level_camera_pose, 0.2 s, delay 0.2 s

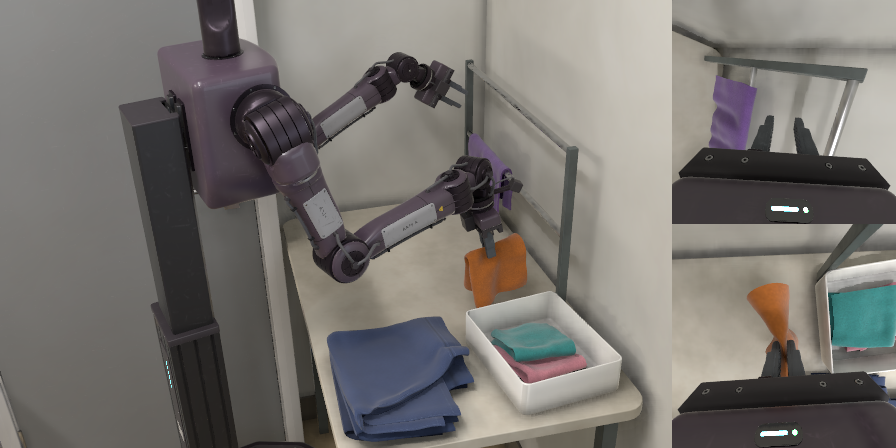R 287 919 1541, 20 98 5, 23 1 -97, 8. L 285 721 2018, 75 56 34, 51 -83 23, 29. Base. Camera 1081, -3 47 88, 100 7 0
R572730635520598505523501403008 L571680755575556534551417523029 B500500500

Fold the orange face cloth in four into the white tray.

R574730630519598508524503403004
